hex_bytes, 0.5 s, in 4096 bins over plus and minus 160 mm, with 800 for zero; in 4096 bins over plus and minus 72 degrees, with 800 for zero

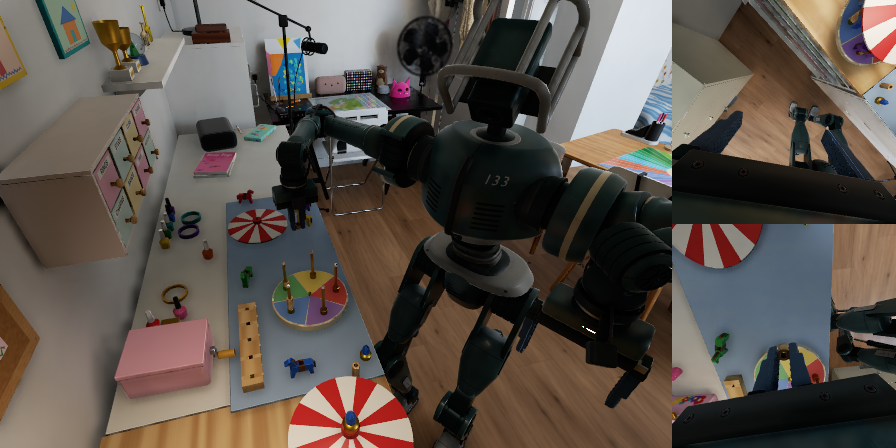R -109 587 829, 0 100 1, 93 -1 36, 15. L 325 476 312, 0 100 0, -70 0 71, 110. Base. Camera 744, 0 58 82, 100 1 0

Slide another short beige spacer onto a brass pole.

28D9D07848088007FFFFF800800800800800800000800800800
